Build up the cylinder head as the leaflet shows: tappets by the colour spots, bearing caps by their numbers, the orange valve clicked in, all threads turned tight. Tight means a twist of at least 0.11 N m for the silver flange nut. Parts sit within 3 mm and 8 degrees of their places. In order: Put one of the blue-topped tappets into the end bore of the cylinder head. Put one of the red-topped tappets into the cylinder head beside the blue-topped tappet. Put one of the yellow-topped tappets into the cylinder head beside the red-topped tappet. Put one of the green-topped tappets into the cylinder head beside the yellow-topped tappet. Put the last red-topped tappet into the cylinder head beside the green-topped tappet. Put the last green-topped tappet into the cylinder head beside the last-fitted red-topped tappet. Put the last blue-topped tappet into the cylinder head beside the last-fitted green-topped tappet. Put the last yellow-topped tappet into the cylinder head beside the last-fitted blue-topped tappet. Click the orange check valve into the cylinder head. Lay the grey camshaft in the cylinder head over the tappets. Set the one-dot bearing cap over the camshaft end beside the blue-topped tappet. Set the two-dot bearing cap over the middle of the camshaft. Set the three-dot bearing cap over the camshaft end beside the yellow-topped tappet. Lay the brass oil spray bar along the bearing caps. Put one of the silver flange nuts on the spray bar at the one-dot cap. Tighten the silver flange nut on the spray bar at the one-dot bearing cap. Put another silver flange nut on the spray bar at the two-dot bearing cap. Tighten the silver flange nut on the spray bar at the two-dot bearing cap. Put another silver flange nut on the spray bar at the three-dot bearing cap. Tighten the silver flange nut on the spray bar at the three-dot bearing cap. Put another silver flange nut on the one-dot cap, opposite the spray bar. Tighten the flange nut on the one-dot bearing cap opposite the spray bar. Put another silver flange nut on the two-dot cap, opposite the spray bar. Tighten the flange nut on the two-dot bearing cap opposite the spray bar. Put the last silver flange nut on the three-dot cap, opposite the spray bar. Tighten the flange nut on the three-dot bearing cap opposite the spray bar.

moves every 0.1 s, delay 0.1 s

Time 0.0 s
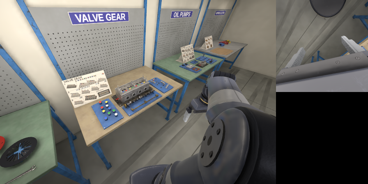C540 R575607326501600501401501489110e531528257 E494540

hold
B502499502
B509496507
B517492514
B526488521
B534485527
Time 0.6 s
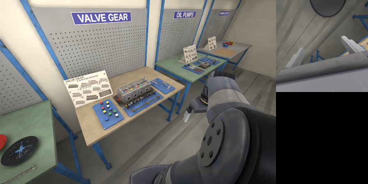C540 R575607326501600501401501489110e531528255 E494540

B541482533
B548479538
B552478542
B558476547
B560475549
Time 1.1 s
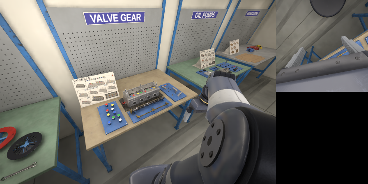C540 R575607326501600501401501489110e530528254 E494540

B561474549
B562474550
B562474549
B560475548
B556477545
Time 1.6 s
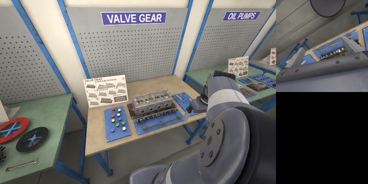C540 R575607326501600500401501489110e530528253 E494540

B553478543
B547480538
B539482532
B533485527
B525489520
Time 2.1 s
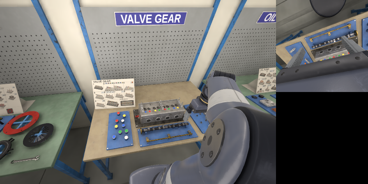C540 R575607326501600500401501489110e530528254 E494540

B517493514
B508496507
hold
hold
hold
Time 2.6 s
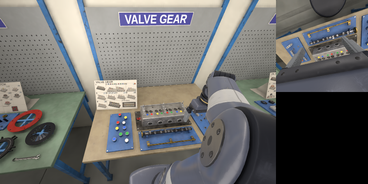C540 R575607326501600500401501489110e531528257 E494540

hold
E502503
E511516
E522531
E526535
E519525
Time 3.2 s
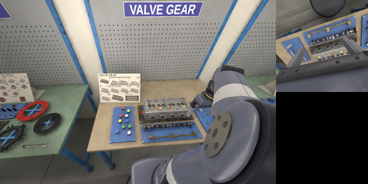C544 R580605323501600500400501494110e533526256 E497544

hold
hold
hold
hold
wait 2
R490505505500504500496
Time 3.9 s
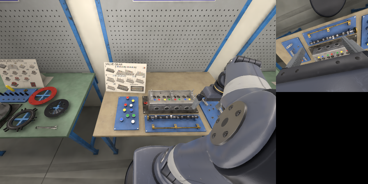C548 R585604320501600500400501499110e534525255 E500548

R478511510500508500490
R467516515500512500500
R460520519500515500492
R456522521500516500500
R456522521500516500494
